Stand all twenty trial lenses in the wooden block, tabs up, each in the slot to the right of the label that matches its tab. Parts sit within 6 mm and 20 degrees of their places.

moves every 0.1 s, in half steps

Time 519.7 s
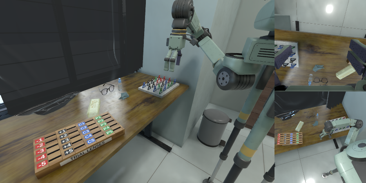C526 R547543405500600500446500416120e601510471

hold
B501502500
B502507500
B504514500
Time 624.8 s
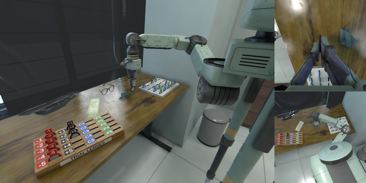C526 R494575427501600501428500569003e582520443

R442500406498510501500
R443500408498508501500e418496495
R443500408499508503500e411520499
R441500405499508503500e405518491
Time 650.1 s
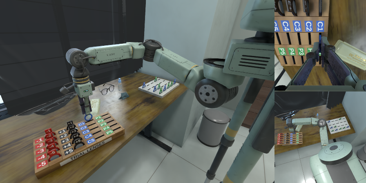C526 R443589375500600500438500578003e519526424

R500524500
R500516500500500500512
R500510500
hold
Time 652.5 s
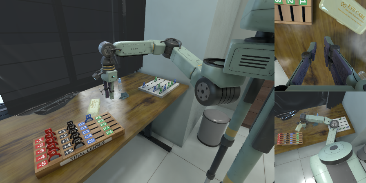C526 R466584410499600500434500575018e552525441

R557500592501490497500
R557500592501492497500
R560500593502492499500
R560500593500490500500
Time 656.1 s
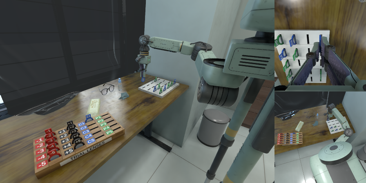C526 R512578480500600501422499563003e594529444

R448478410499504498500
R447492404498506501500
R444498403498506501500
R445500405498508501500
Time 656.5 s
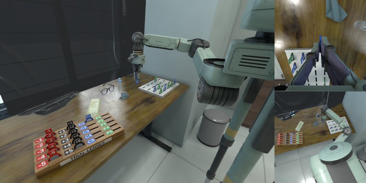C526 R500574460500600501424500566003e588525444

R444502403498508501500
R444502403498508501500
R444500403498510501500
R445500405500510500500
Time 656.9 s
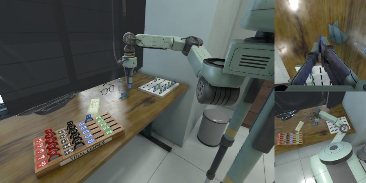C526 R488575438500600500429500571003e578522444

R445500405500510500500
R447500404498508501500
R446500406498508501500
R444500403498508501500
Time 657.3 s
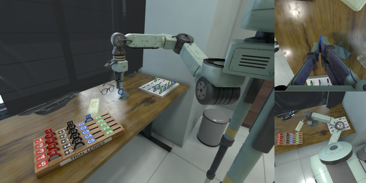C526 R476575417500600500434500575003e563518441

R445500405500506500500e421498483
R446500406500506500500e416520486
R445500405e413524480
R446502406498502501500e418506469
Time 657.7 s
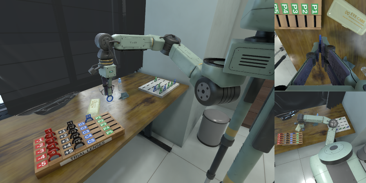C526 R464575396501600500438500578003e544520437

R446500402e417494458
R446502406e421494453
R452506417e431498455
R463508434e446502463
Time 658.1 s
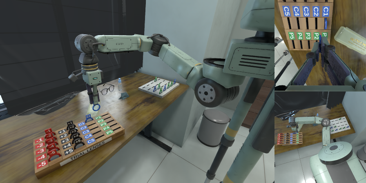C526 R452575375501600500438501578003e526519427

R474512455e462506475
R482514471
hold
R498502496
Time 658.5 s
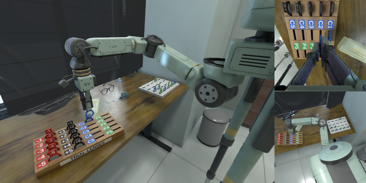C526 R448578368500600500438501578003e520520423

hold
hold
R501522502
R501542502
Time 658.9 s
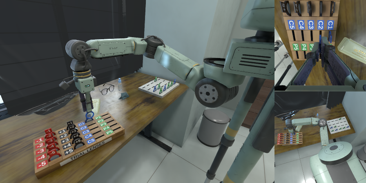C526 R448581368500600499438501578003e520521423

R501546502
R500544500501502502500
R500538500
R500532500500500500500
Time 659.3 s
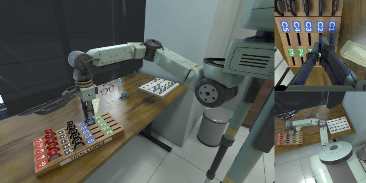C526 R448590368500600500438500579003e520525424

R500524500
R500518500500500500512
R500508500
R500504500
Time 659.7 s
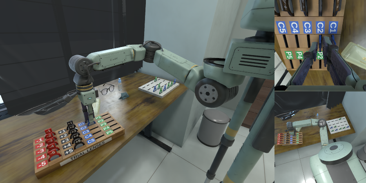C526 R448593368500600500438500579017e519527425

hold
hold
hold
hold
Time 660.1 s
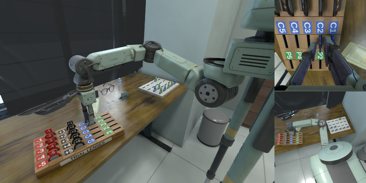C526 R448593368500600500438500579018e519527425

hold
hold
hold
hold
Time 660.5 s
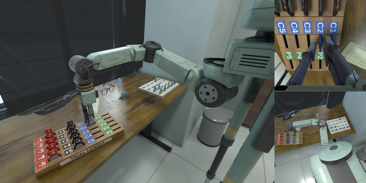C526 R448593368500600500438500579018e519527425

hold
hold
hold
R505478506
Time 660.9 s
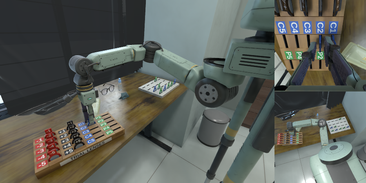C526 R449593369500600500438500579018e519527425

R514456518
R536456542
R557470565
R568484582500498500500
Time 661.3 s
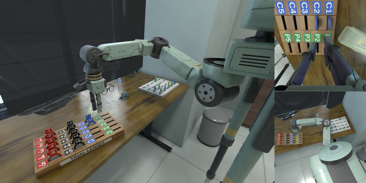C526 R458585379499600500438500579018e529523431

R572494584500496500500
R575500587501494497500
R574500585501492497500
R571500583499492498500
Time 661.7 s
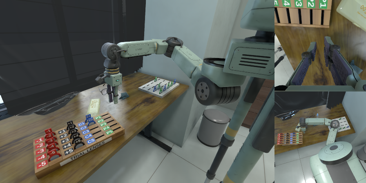C526 R474584398499600500434500576018e551523441

R572500584499492498500
R572500586502490499500
R572500584502490499500
R571500583499490498500
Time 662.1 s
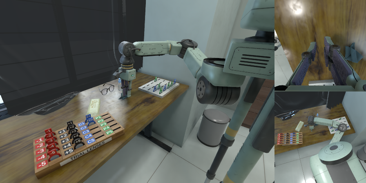C526 R490584417499600500429500571018e573526445

R574502585499490498500
R574502585502490499500
R572500586502492499500
R571498583500492500500
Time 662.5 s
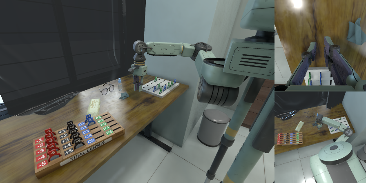C526 R506584436499600500424500565018e594530444

R572500584500494500500
R572500584501496497500
R572500584501496497500
R571502583
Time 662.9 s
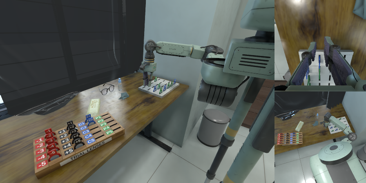C526 R522584455500600499422500563018e609533440

R571506583
R561512574
R550518560
R532522540
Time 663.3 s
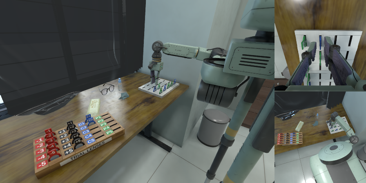C526 R535587469500600499422500563018e618536437

R517522520
R506514508
hold
hold
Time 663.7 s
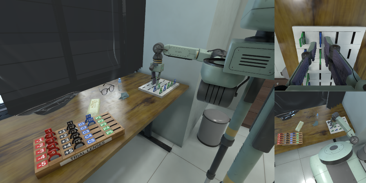C526 R536590471500600500422500563018e619538436

hold
R500514500
R500526500
R500528500e501520502
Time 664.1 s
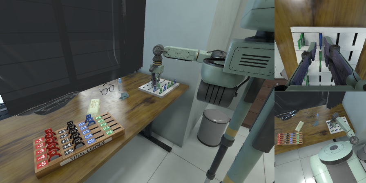C526 R536593471500600500422500563018e619539436

R500522500501500502482e504520500
R500514500
R500508500
hold
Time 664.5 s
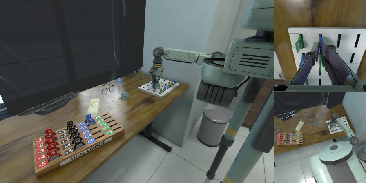C526 R536596471499600500422499563003e620542436

hold
hold
hold
hold
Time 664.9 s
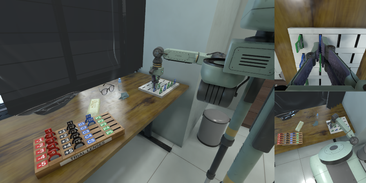C526 R536596471499600500422499563003e620542436

R501476502
R499448498
R492424489
R480414474
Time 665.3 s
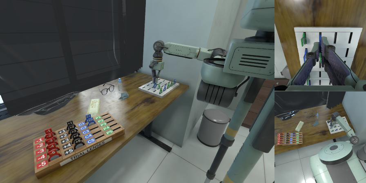C526 R535586470499600500422499563003e619537436

R462428450499502498500
R446452427
R436478416500502500500
R435494415500504500500
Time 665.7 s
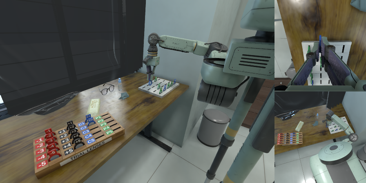C526 R523575453500600501423499564003e612529438

R432498409498508501500
R431500412498508501500
R434500413498508501500
R433502411498508501500
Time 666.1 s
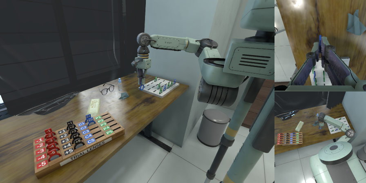C526 R508575434500600501427500569003e599524441

R434502413498510501500
R432500414498510501500
R431500412500510500500
R433500411500510500500
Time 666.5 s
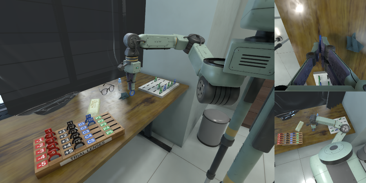C526 R493575414501600501433500574003e581519443

R434500413498508501500e406498497
R433500411498508501500e397518498
R433500411499506503500e397510489
R434500413501504502500
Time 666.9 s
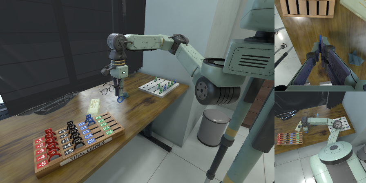C526 R478575394500600500437500577003e558519441

R435500415500504500500
R434500413498504501500
R432502414e405512462
R435502415e404528460
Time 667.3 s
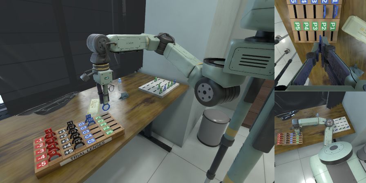C526 R463575375501600500438501579003e536518433

R441506422e416520456
R452508439e438508460
R466510457
R481514476
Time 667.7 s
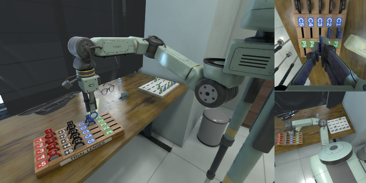C526 R454577363501600500438500579003e521521424

R492510489
hold
hold
hold
hold
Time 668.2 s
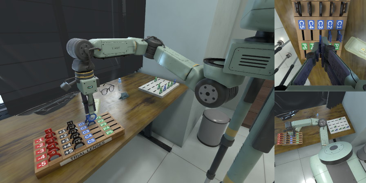C526 R453578362500600500438500579003e520522423

R499520503
R499540503
R500548500
R500542500
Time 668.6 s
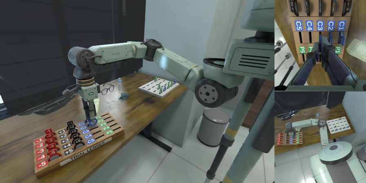C526 R453585362500600500438500579003e519525424

R500538500
R500530500
R500524500
R500518500500500500512
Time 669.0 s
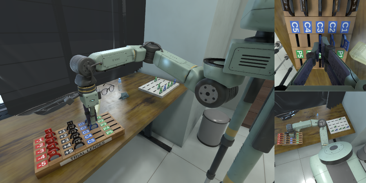C526 R453592362500600500438500579003e519528425

R500510500
hold
R500500500
hold
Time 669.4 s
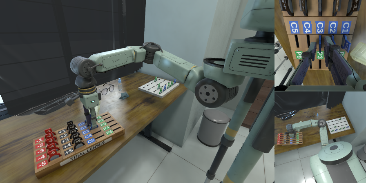C526 R453593362500600500438500579018e519529425

hold
hold
hold
hold
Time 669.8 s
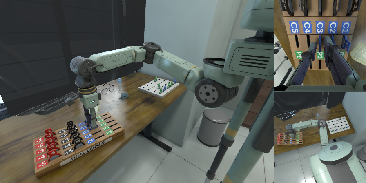C526 R453593362500600500438500579018e519529425

hold
hold
R500496500
R505480504
